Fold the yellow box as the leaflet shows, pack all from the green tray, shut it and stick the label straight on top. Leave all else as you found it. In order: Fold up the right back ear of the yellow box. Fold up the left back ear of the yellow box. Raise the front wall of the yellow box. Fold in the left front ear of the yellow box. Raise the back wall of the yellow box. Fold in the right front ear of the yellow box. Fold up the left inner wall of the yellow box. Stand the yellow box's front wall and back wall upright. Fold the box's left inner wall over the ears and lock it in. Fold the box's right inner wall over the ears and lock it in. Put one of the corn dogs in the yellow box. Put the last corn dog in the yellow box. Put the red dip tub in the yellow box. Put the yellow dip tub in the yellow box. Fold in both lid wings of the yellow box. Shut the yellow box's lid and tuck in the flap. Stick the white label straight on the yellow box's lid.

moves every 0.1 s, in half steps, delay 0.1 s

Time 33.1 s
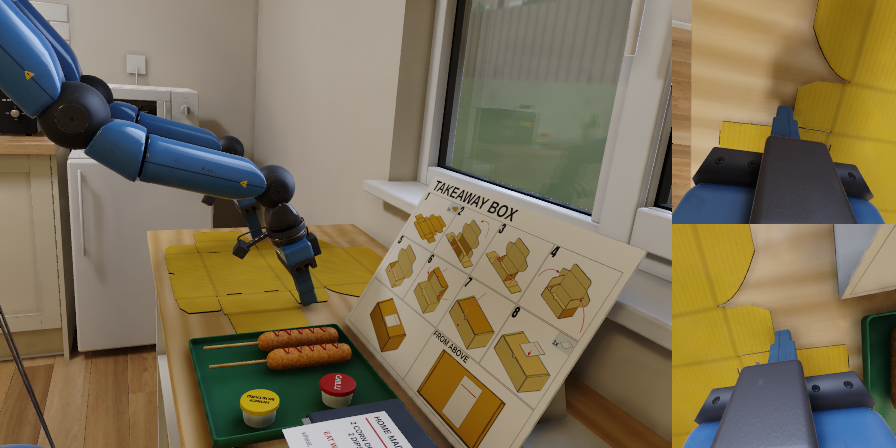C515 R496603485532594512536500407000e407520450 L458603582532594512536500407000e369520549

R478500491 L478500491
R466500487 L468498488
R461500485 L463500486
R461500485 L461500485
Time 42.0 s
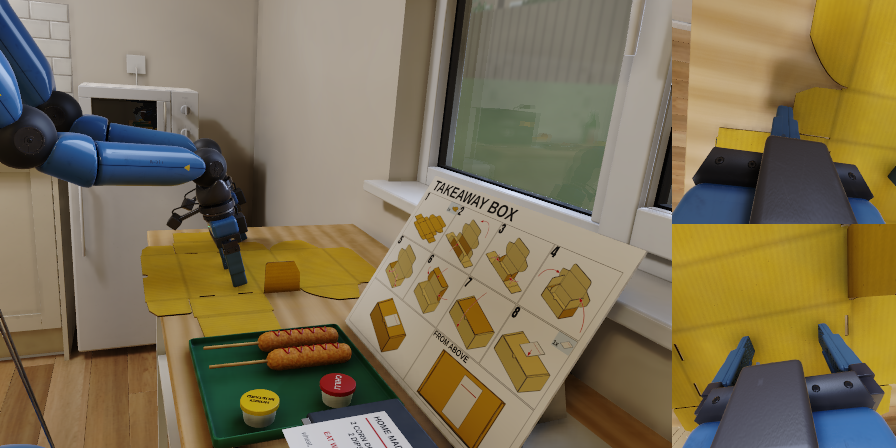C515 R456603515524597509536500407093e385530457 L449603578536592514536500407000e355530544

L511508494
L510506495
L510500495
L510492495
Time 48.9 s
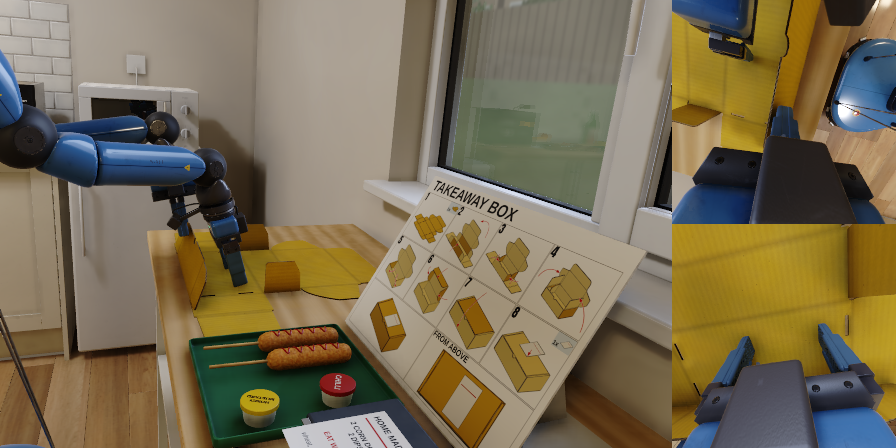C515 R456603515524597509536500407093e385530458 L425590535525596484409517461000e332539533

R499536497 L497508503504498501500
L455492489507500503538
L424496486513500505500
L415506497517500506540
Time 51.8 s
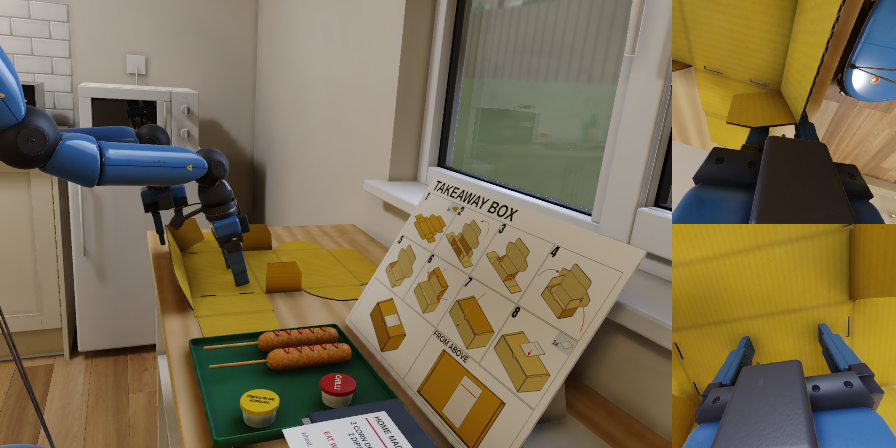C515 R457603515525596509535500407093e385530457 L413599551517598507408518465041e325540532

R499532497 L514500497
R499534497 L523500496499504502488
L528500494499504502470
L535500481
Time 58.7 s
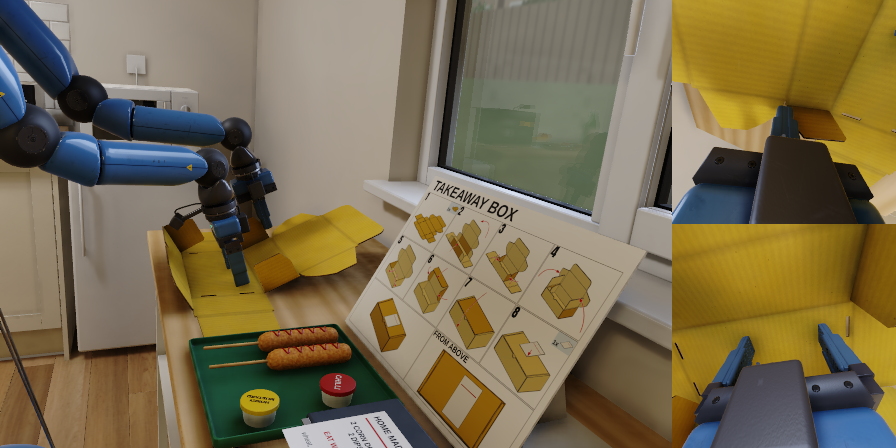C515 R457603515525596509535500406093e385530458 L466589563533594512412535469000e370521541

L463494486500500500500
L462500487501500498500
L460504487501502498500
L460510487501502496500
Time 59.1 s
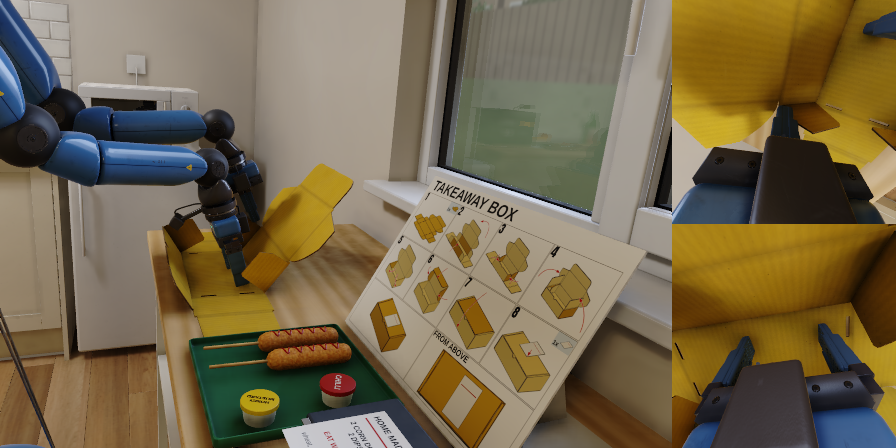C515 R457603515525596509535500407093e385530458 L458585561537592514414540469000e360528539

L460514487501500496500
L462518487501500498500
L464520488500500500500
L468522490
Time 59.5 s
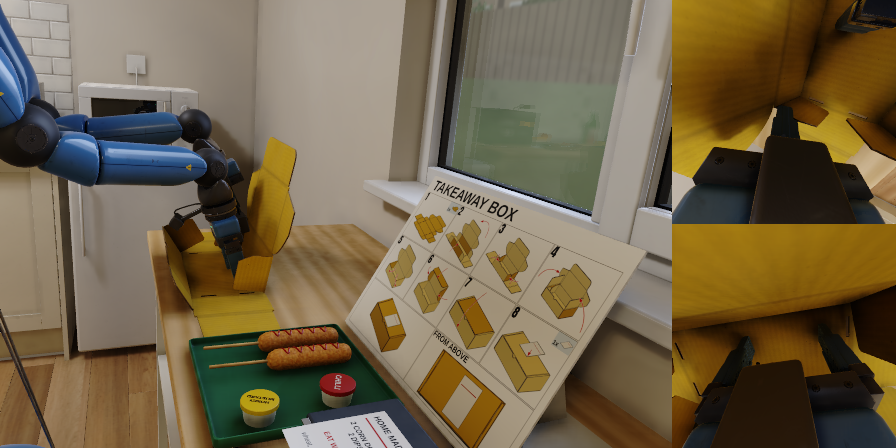C515 R457603515525596510535500407093e385530458 L449584557542590515416544470000e348534536

L473522492
L487526495
L493534497
L494534498
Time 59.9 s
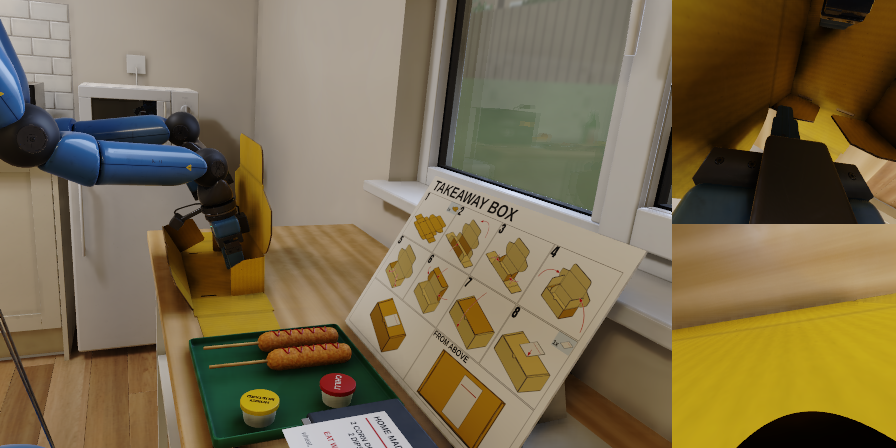C515 R457603515525596510535500407093e385530458 L445585556543589516416546470000e342536534

hold
hold
R494498498499502502500
R489460496499504502500
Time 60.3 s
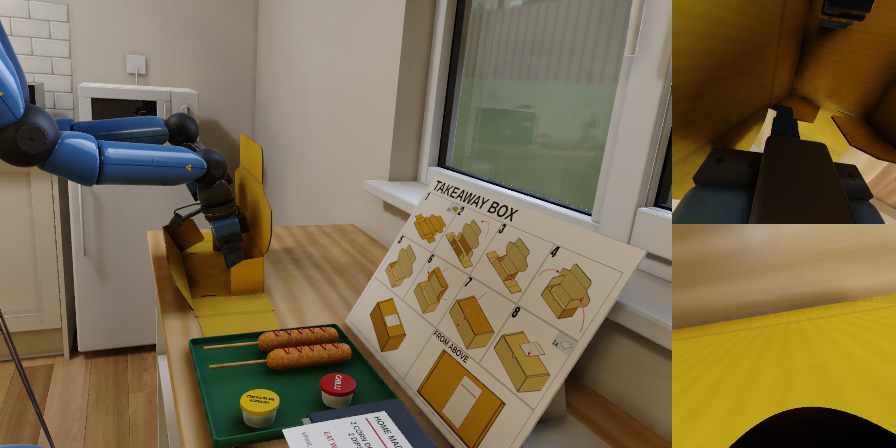C515 R457603515525596509535500406093e385530458 L445586556544589516417546470000e342536534

R491418495
R488400487500500500500
R479406472496486500500
R473422459492468499496
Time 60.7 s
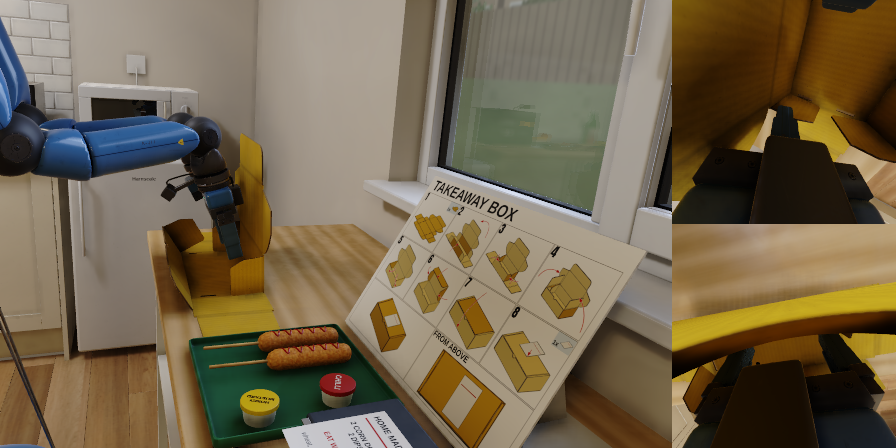C515 R454585512525596509535500406093e381533454 L445586556543589516416546470000e342536534

R466454448487450499500
R459484439485436501493
R456500436483428500500
R458506437484428498496
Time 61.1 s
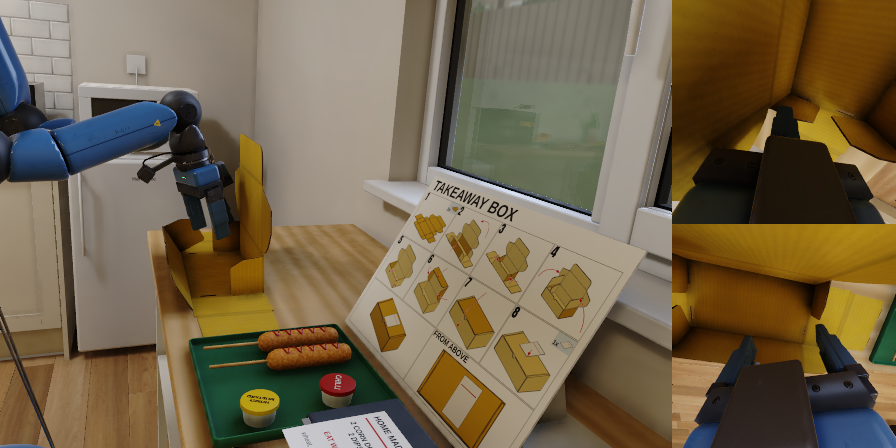C515 R445577500522597510570491429086e374537446 L445586556543589516416546470000e342536534

R460508437484428498500
R460508437484428498497
R460506437482428497500
R458508437481428499497
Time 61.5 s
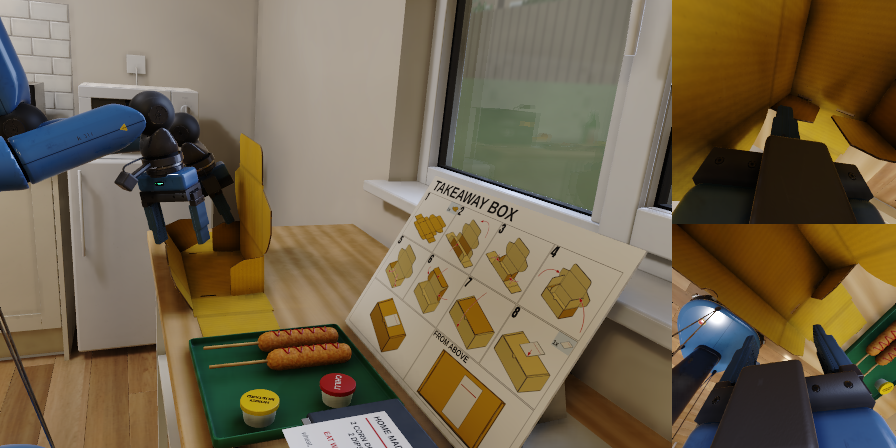C515 R435578486519598509596483477079e363540436 L445586556543589516416546470000e342536534

R459518435483430500500
R459532433485436499500
R467556440490456498500
R480574452494480500500
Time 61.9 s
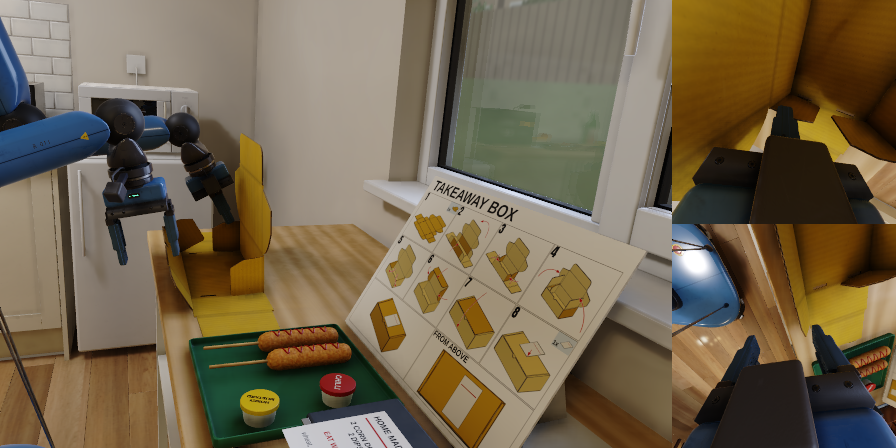C515 R426583471517598507594482527076e351540428 L445586556543589516416546470000e342536534

R491552473497494501500
R499518491
hold
hold
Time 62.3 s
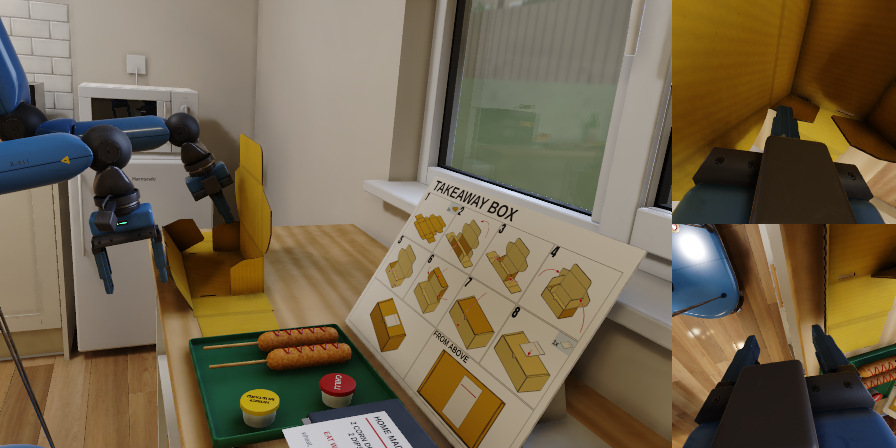C515 R423591466516598506593482533076e344540424 L445586556543589516416546470000e342536534

hold
hold
R504502506
hold
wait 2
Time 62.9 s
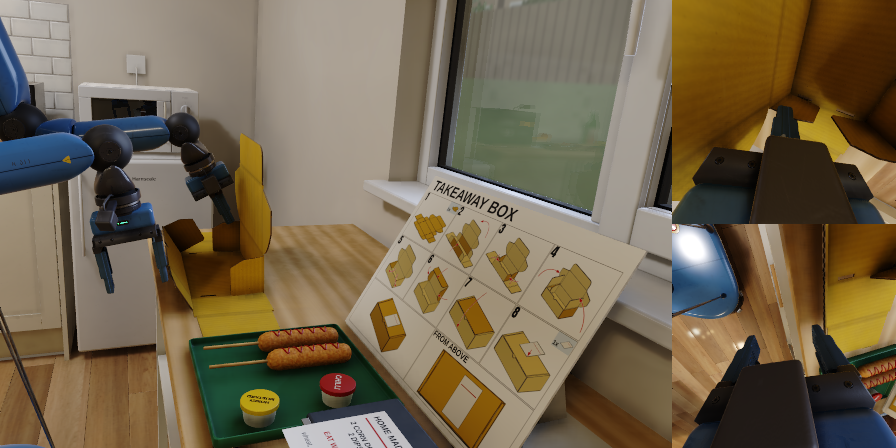C515 R423591466516598506593483533076e344540424 L445586556543589516416546470000e342536534

R509528504
R519552505498500499500
R534540511
R549516517500500500497
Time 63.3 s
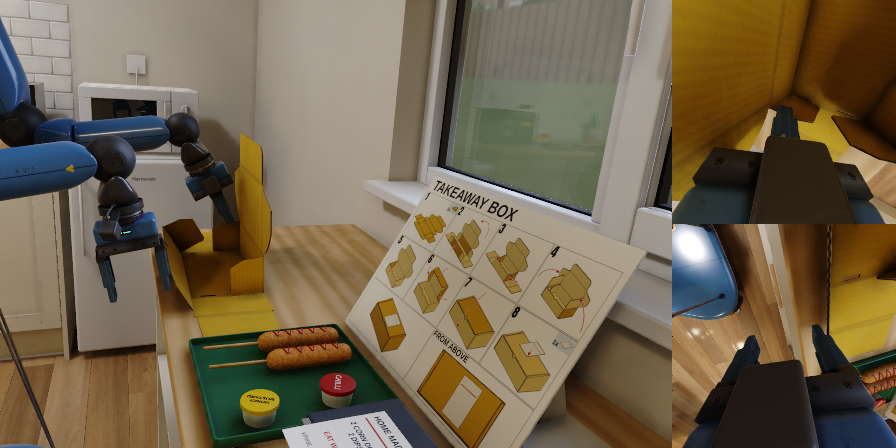C515 R425597466517598506593483533076e346540425 L445586556543589516416546470000e342536534

R552510520
R552516522498500506491
R548504531
R536498540499500502478
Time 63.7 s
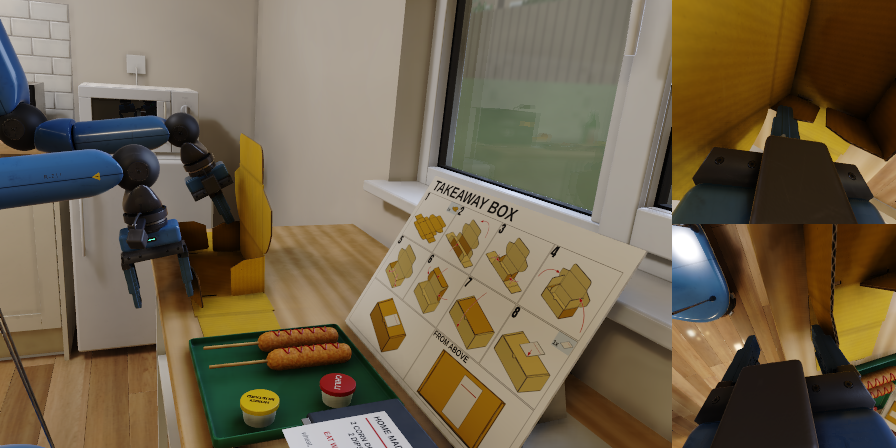C515 R435599470517598506593482533076e355540430 L445586556543589516416546470000e341536534

R529496552
R526496561498500499482
R517496560
R507498554500500500481
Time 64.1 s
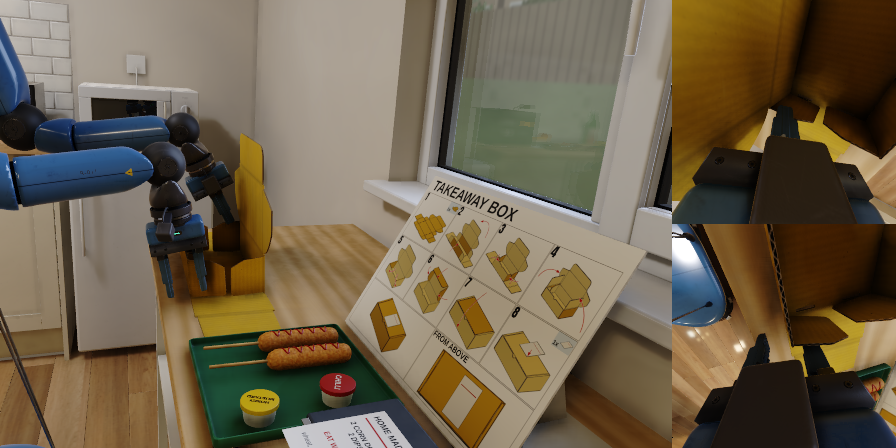C515 R441598481517598505593483533039e364540436 L445586556543589516416546470000e342536534

R498496549
R492494544502498501493
R491492535
R491492529
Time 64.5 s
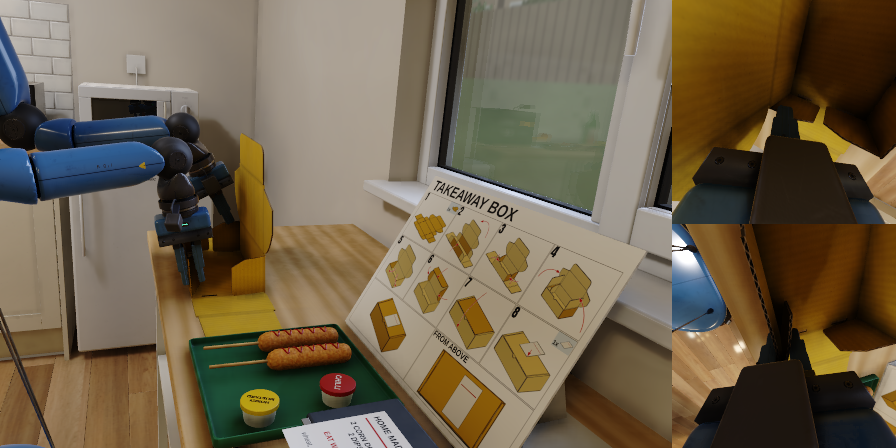C515 R441597490516599505593483533018e368539440 L445586556543589516416546470000e342536534

R490496520
R494498510
R498500506
hold
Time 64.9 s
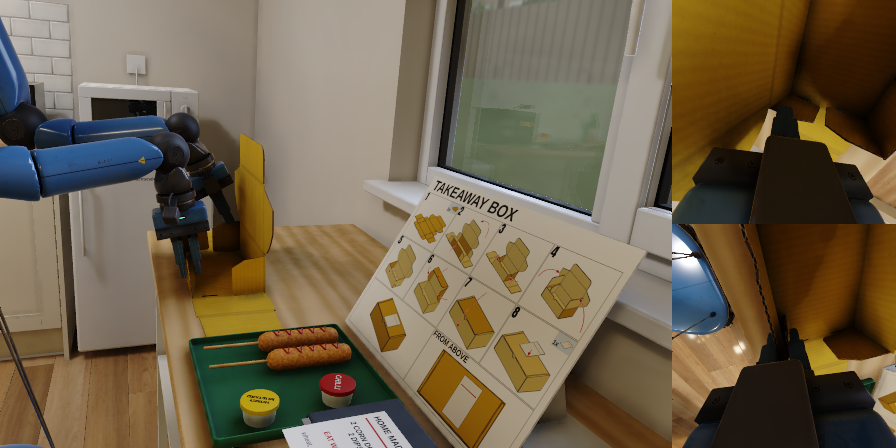C515 R438595494516598506593483533017e367539441 L445586556543589516416546470000e342536534

hold
R504502501500500500494
hold
hold
hold
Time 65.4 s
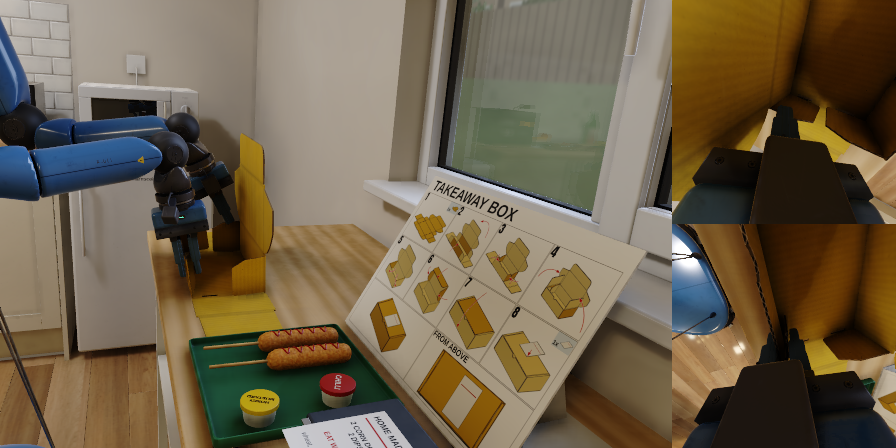C515 R438595495517598506593482533017e367539441 L445586556543589516416546470000e342536534

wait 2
R504502501500500500540
R504502501500500500540
R504502501499500502540
R504502501499500502540
R504502501498500499540
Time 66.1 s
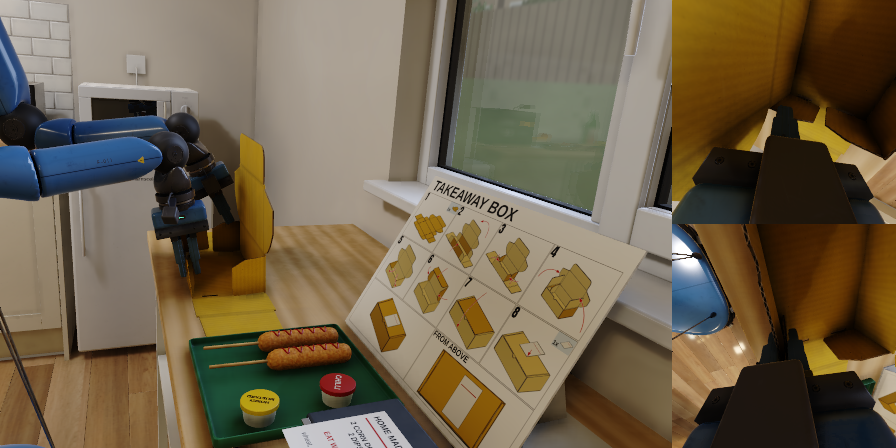C515 R438595495516598506593483533022e367539441 L445586556543589516416546470000e342536534

R501502503498500499526
R501502503
hold
R504500500502500501538
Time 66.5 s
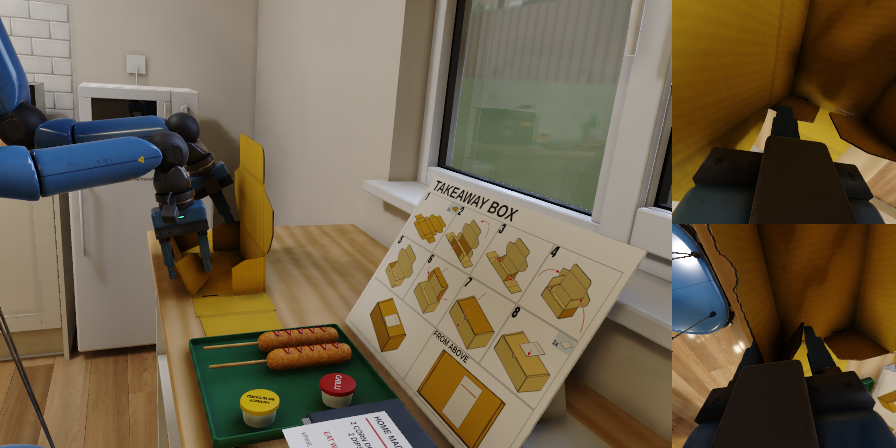C515 R438595495517598505593482533056e367539441 L445586556543589516416546470000e342536534

R508490495
R513480488
R517478485
R516478487
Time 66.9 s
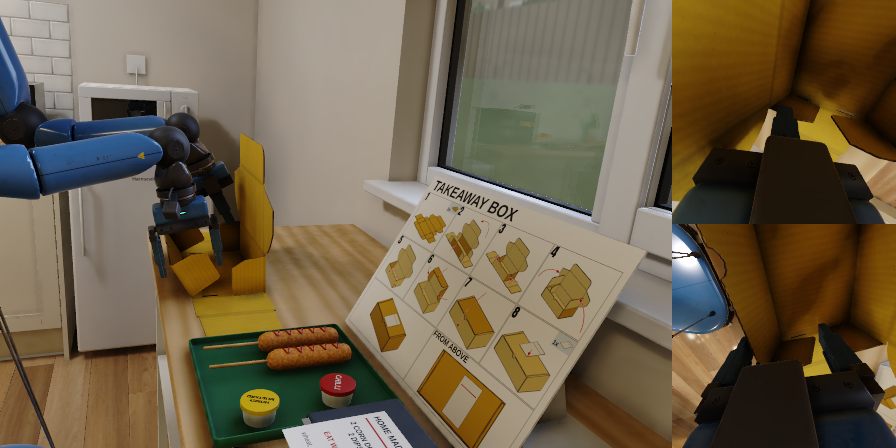C515 R440592493517598506593482533094e367539440 L445586556543589516416546470000e342536534

R512476492
R508476497
R506486500
hold
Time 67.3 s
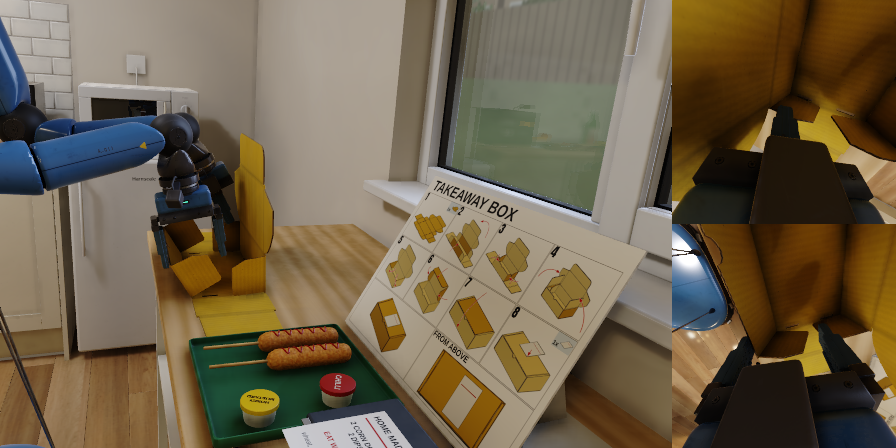C515 R441587491517598506593482533094e368539440 L445586556543589516416546470000e342536534

hold
hold
R526502493497500501500
R551504485
R553504495
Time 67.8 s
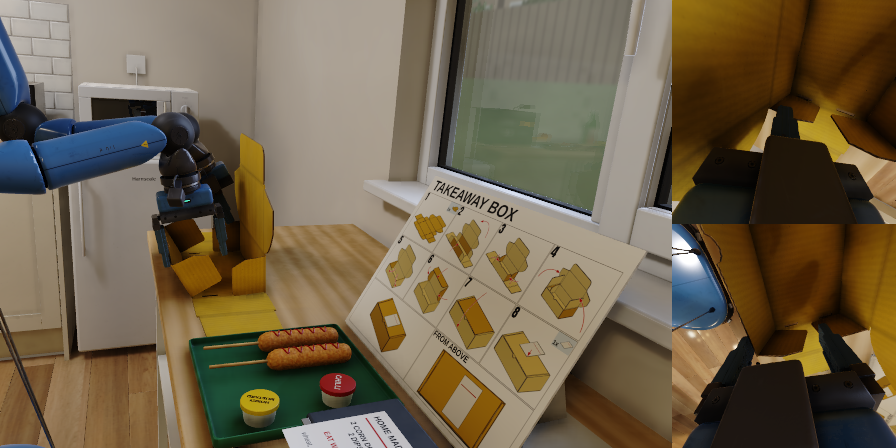C515 R443586490516599505593483533094e370538441 L445586556543589516416546470000e342536534

R541506505
R523516507499500504500
R509528504497500507500
R502532501497500507500
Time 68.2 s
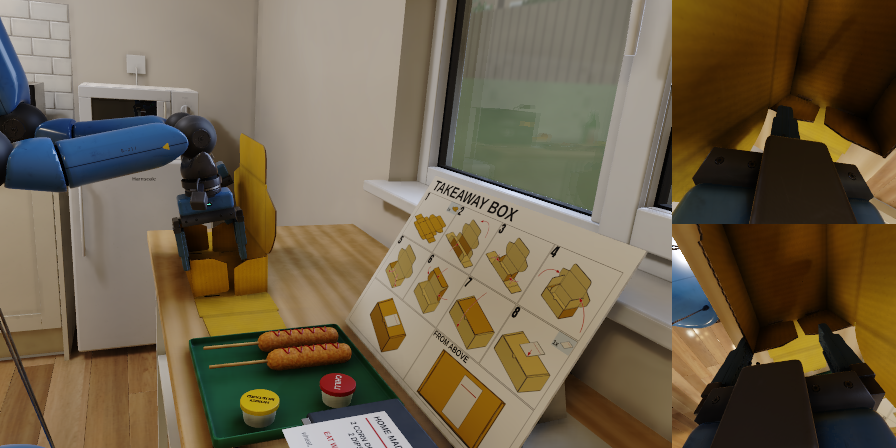C515 R451588489515599505593484533094e376537444 L445586556543589516416546470000e342536534

R498536499496500509500
R498538499
hold
hold
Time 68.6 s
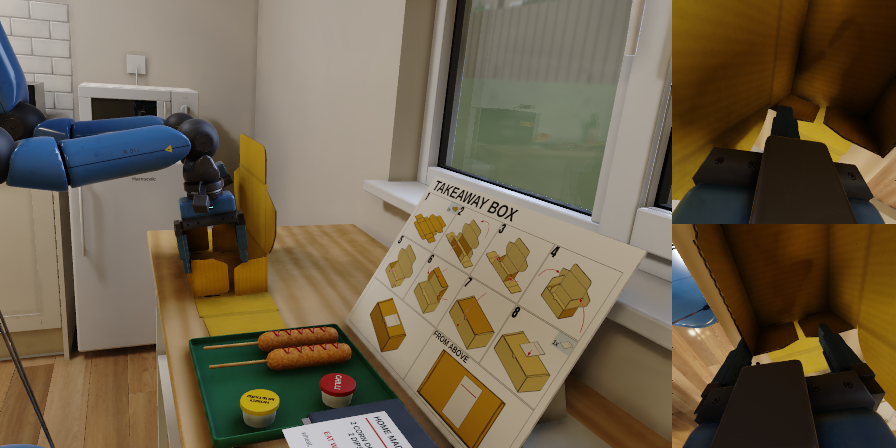C515 R451589490515599504593484533094e377536444 L445586556544588516417547470000e342536534

hold
L496514499
L496496499
L494482498
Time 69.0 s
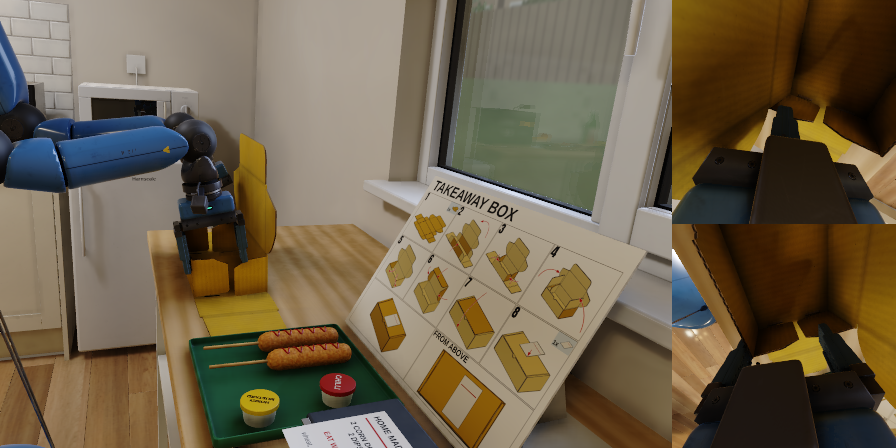C515 R452589490516599505593483533094e376536444 L445585556543589515416546470000e342536534

L497468503497496501500
L489482522489474500500
L483502543479450498500
L483510556474438494500
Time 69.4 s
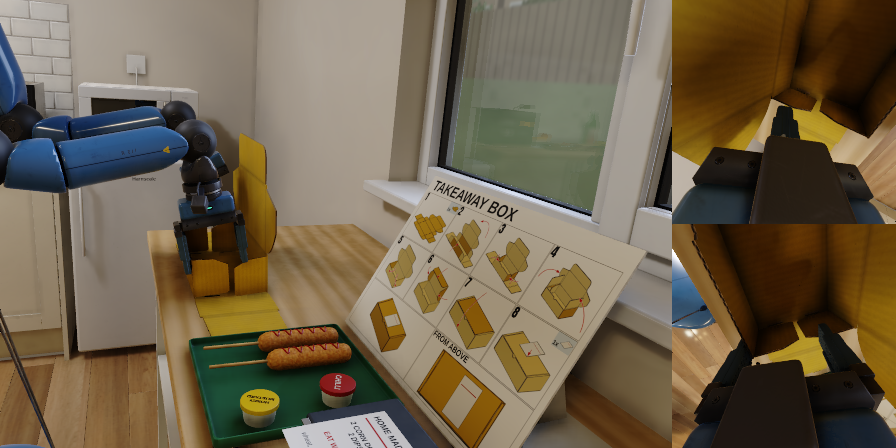C515 R452589490517598505593483533093e376537444 L441580557541590515418543462000e340537535

L482510557474436494500
L481508555474436496500
L482508553474436496500
L481508555474438494500
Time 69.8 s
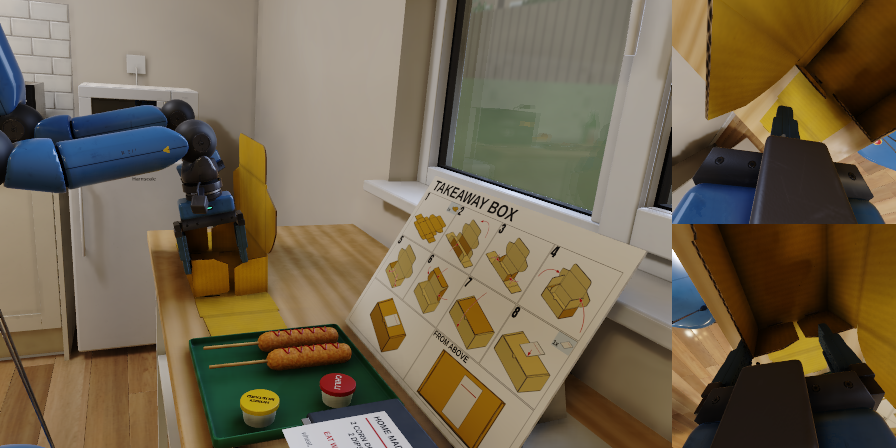C515 R452589490517599505593483533093e376537444 L436581569537592516449534421000e339537537

L481510555474438494500
L481512555474436496500
L482518557474438496500
L479532560474438494500
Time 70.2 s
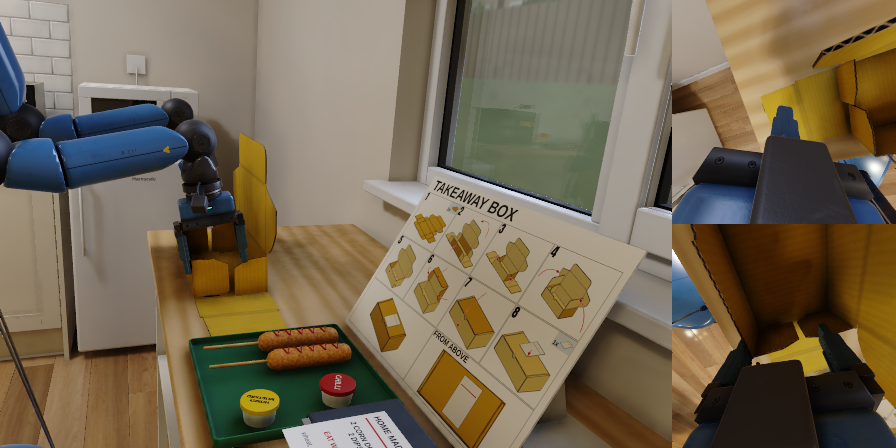C515 R452589490517599505593483533093e376537444 L430582581534593514494517402000e338537540

L478552562478442496500
L484580554485464499500
L490596543494486500500
L497566525
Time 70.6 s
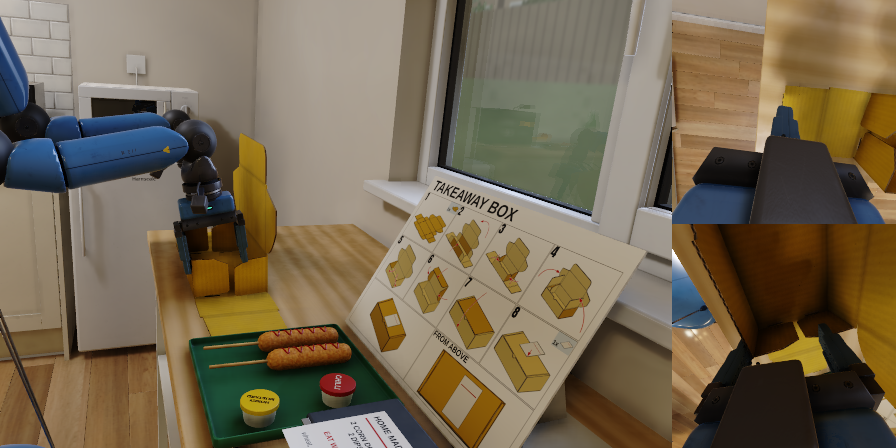C515 R452589490517599505593483533093e376537444 L424593593532594512533501406000e338536545

L503526510
hold
hold
L506504500
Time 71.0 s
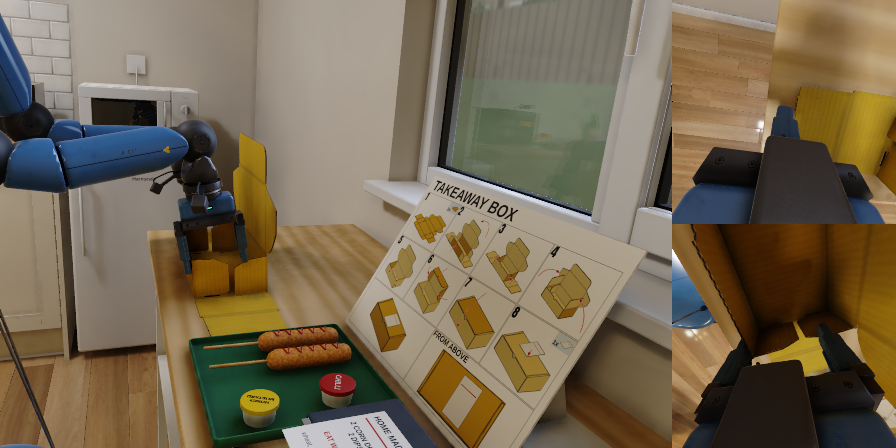C515 R452589490517599505593483533093e376536444 L423601596532594512535500406000e339536546

hold
L508504501
hold
hold
L506504500
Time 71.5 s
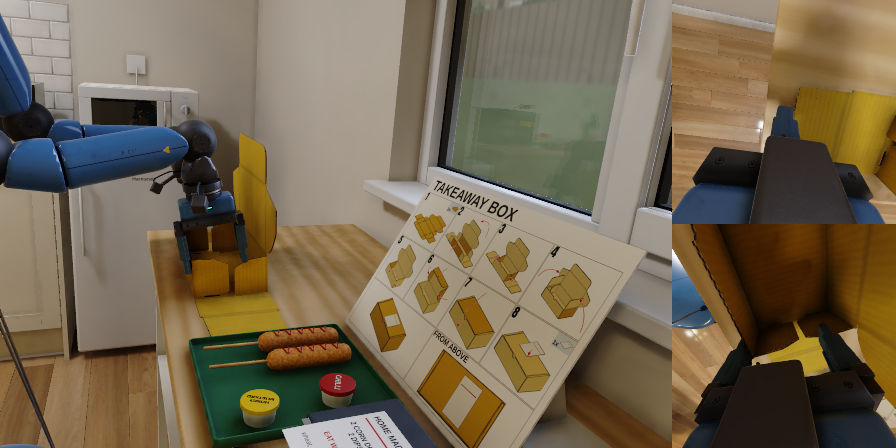C515 R452589490517599505593483533093e376537444 L423601596532594512534500406000e339536546

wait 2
L500516496499496502500
L496526488499494502500
L502522484
L511508483500498500500
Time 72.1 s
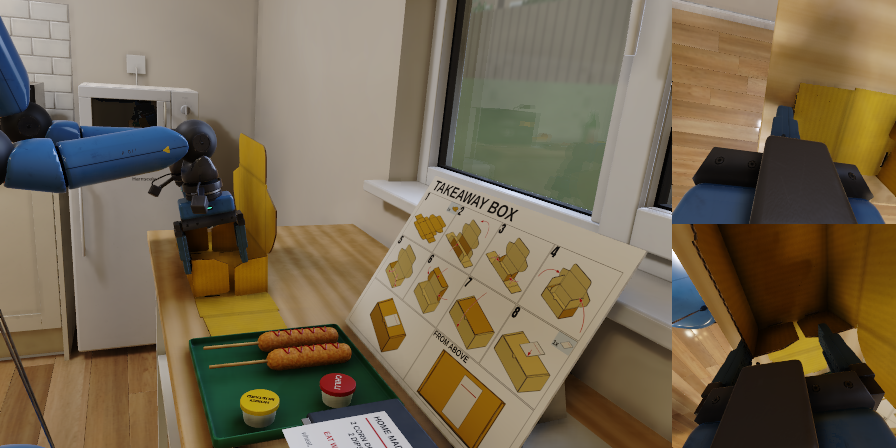C515 R452589490517599505593483533093e376537444 L422603595531594513537500407000e338536545

L513498488
L512490492
L512482492
L511478489
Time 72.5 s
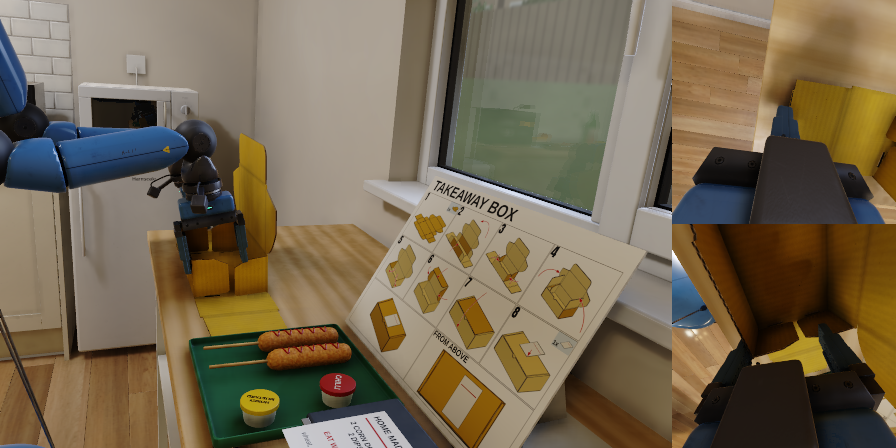C515 R452589490517599504593483533094e376537444 L422602593531594514538501407000e337537544

L512478485
L515478484
L517476479
L518476475
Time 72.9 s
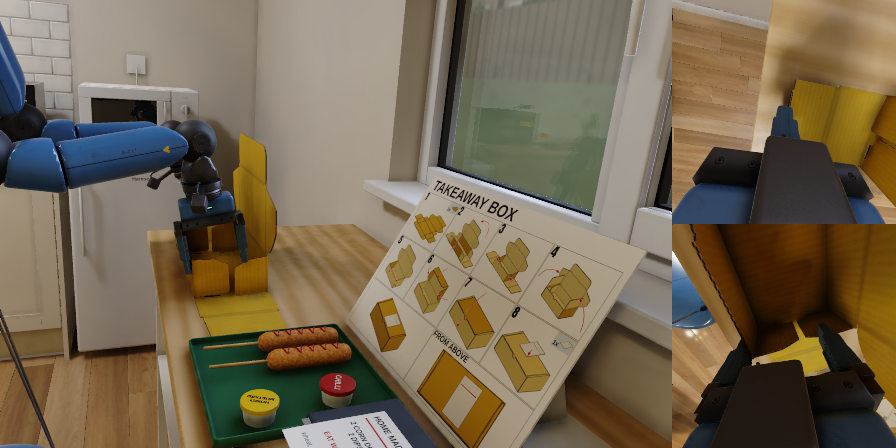C515 R452589490517598504593483533094e376536444 L423596591531594514538501407000e337537543

L520480469
L522486466
L523492462
L527500457495500502500
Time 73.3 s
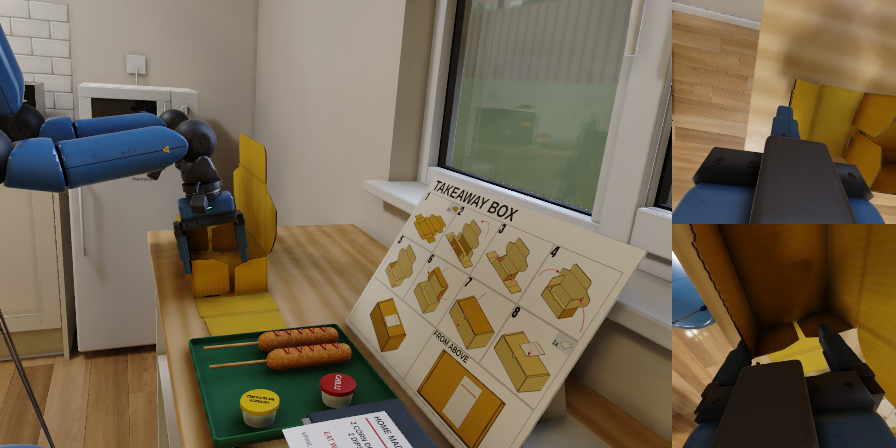C515 R452589490517598504593483533094e376536444 L425589587531594514538502407000e337537541

L531506448491500512500
L532516444489500522500
L524548464488500525500
R494534498495498518500 L514580491487500527500
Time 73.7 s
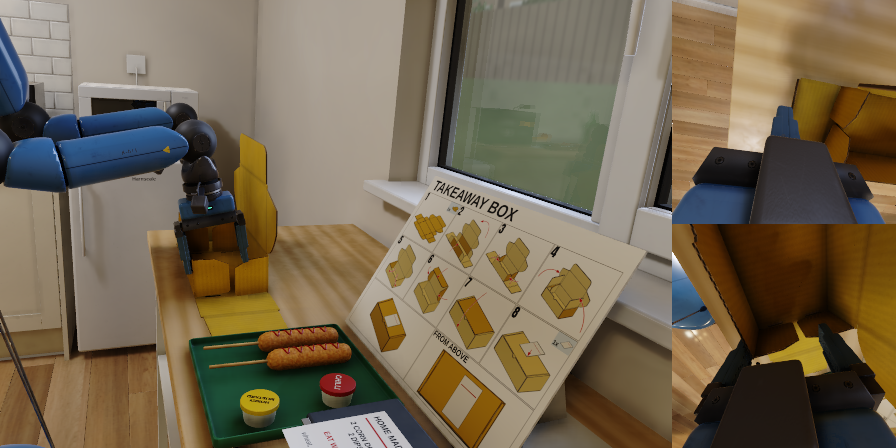C515 R452589490517598505593482533094e376536444 L429586576525596511537501407000e342536541

L509576505492500516500
L502574505
L503538499
L507504494
